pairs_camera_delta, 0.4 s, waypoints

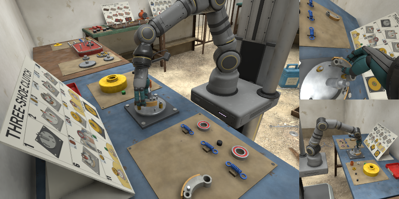R -19 4 607, 11 80 59, -32 59 -74, 17, tips 12 24 104, 20 54 105, 5 54 106. Base. Camera 405, -8 -84 -54

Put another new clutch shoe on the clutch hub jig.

position x=+2 y=+4 z=+2 rotation rx=-2.5 ry=+0.7 rz=-1.6 grip=-14 thumb thumb_x=+0 thumb_y=+13 thumb_z=-4 index index_x=-1 index_y=-6 index_z=-2 middle middle_x=+1 middle_y=-7 middle_z=-2 | base forward=+0 left=+0 turn_left=+0.0
